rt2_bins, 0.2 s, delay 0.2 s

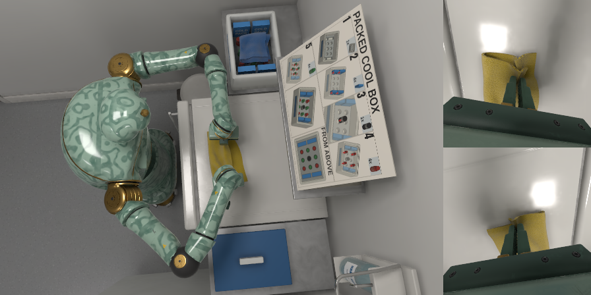R 504 -197 47, 5 0 -100, -99 -9 -5, 4. L 495 -9 36, 2 0 -100, 100 -6 2, 7. Base. Camera 470 -306 1277, 1 21 -98, 100 -5 0

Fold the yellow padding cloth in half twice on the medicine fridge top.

0 128 128 128 128 128 128 255 128 128 128 128 128 128 246 128 128 128
